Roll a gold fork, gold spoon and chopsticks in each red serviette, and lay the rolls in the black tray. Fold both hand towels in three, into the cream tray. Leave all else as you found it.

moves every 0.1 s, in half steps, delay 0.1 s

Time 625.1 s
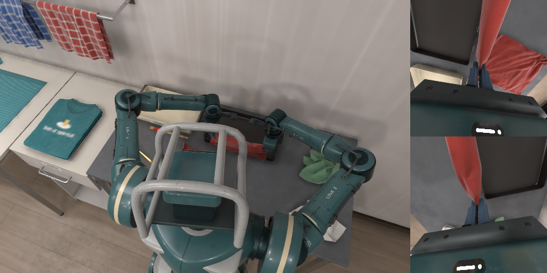C557 R555750399502600504531495595004e599676339 L499751417502600504469505405005e426678399

R513498540506500498500 L514500542506500498500e518498502
R514500542 L514498542506500498500
R516500541504500500500 L514498542506500498500
R514498542506500500500 L512500542506500498500
R514498542507500497500 L514498542506500498500
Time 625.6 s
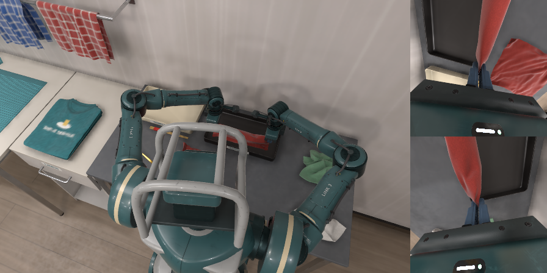C557 R559750409503600508531492595004e596678342 L502751427503600508469509405005e430679399

R513500540506500498500 L514498542506500498500
R513500540506500498500 L513500540506500498500
R513498540506500498500 L513500538506500498500
R512498536506500498500 L512498536506500498500
R513498534506500498500 L512498536506500498500
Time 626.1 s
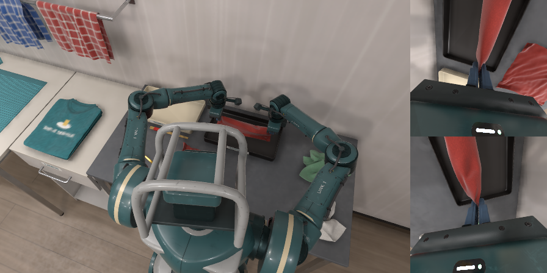C557 R563750421505599513531486594004e591680347 L506751439505599513469514406005e437681400

R512500532506500498500 L511500534506500500500e523500499
R512502532506500498500 L511502532506500500500e521500498
R510504531507500497500 L510504531506500498500e519502499
R511508532507500497500 L512510530507500497500e517512500
R512514532507500497500 L512512530507500497500e514514499
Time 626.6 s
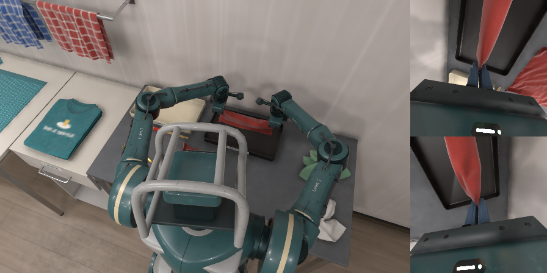C557 R565750429506598518530481593004e587682349 L508751447506598518469519407005e442682400

R512518530507500497500 L510516531507500497500e517516500
R512518530507500497500 L511518532507500497500e521514498
R511520528507500497500 L511520528507500497500
R510520526507500497500 L510518526507500497500
R510518524506500498500 L508518525506498498500
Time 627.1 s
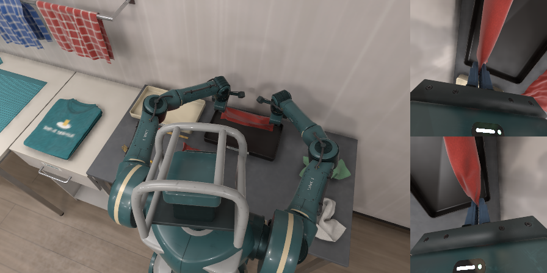C557 R568755437509597524530474592004e583687352 L511756456509597524470526408005e447686399

R506516521506500498500 L507518523506500498500
R505514519506500498500 L505514519506500498500
R506510515 L506510515506500498500
R503506507502500499500 L503506507
hold
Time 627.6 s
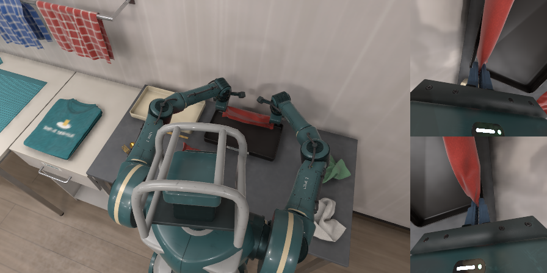C557 R570760443510595528530470591004e578691355 L513760461510595529471531409005e451690399

R502500499502500499500
hold
hold
hold
R500498500
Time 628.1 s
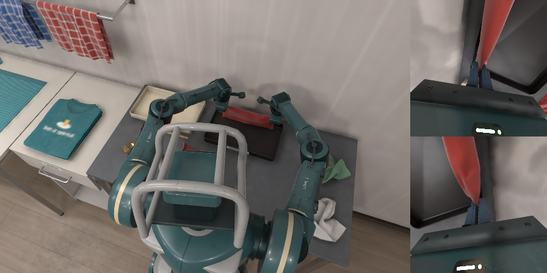C557 R570760443510595529529469590004e578691355 L513761462510595529471531410005e451691399

hold
R499498498
hold
R500498500
hold
hold
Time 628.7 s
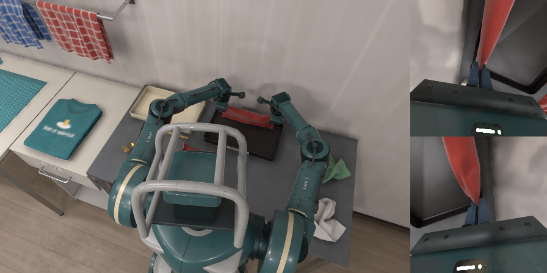C557 R570759443510595529529469590004e579691355 L513761462510595529471531410005e451691399

hold
hold
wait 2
R501506502 L501504502
R501512504 L502510506
R501514504 L504516505
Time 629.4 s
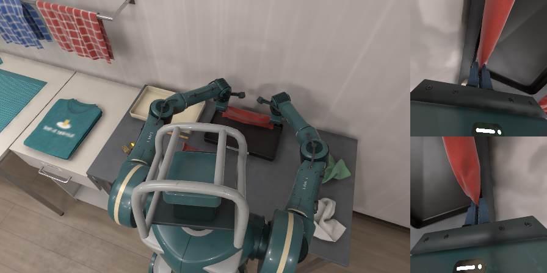C557 R570760443510595529529469590004e578691355 L513761462510595529471531410005e451691399

R502516506 L504518505
R502518506 L502518506
R501518504 L500516506
R501516504 L501518504
R501516502 L503518501
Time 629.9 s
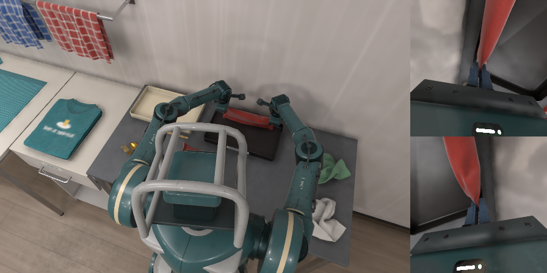C557 R571765445510595529529469590004e575695356 L514767463510595529471531410005e455695398

R500516500 L500516500
R499514498 L497514499
R499514496498500501500 L496514495498500501500
R497514493496500501500 L497514493496500501500
R496514491496500501500 L499512492496500501500
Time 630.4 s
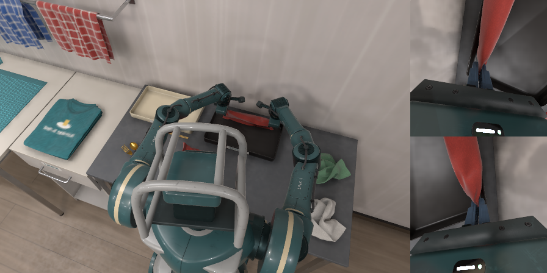C557 R571769444510595528530470591004e574697356 L513771463510595528471530409005e455697397

R498512490496500501500 L496512491496500501500
R497512488496500501500 L496512489496500501500
R496512489496500501500 L496512489494500502500
R495514487494500502500 L495514487494500502500
R495514487493500503500 L494514485494500502500
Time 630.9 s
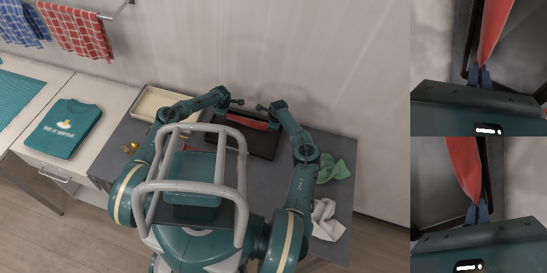C557 R570773441508597524530475592004e574699356 L513774459508597524470525408005e455699397

R494512485493500503500 L494512485493500503500
R493512481491500504500 L495512483491500504500
R495512481491500504500 L495512481491500504500
R493512483491500504500 L493512483491500504500
R494510485493500503500 L494510485493500503500
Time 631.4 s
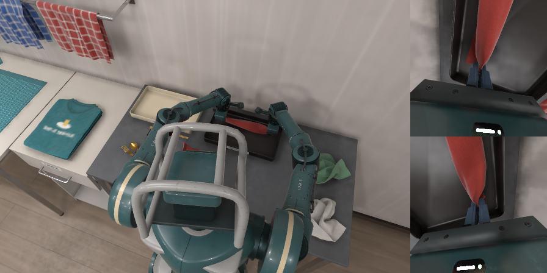C557 R568776436506598517530482594004e574700356 L511777455506598517469518406005e456701397

R496508489494500502500 L497508486494500502500
R497504493
L499502498
R500500500
hold
hold
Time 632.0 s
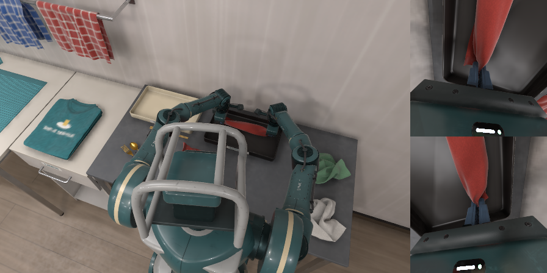C557 R567778434504599514531486594004e574701356 L510779453504599513469514406005e456702396

hold
R500502500
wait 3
R500502500500500500503
hold
R500502500500500500504 L500502500500500500505
